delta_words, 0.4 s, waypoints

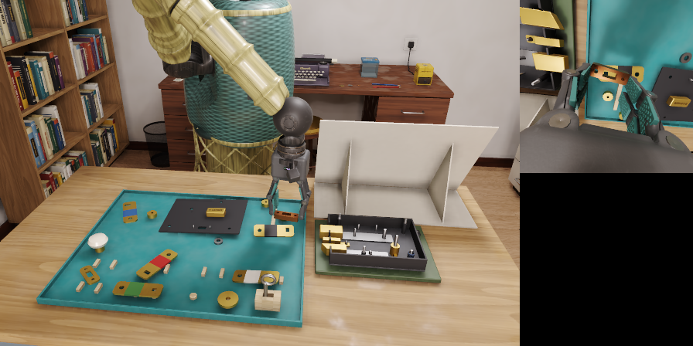R 67 554 853, -1 100 0, -96 -1 27, 58. Base. Camera 641, 0 48 88, 100 0 0

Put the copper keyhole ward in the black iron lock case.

R right 149 up 5 away 11 ccw 6 close 15 B500500500
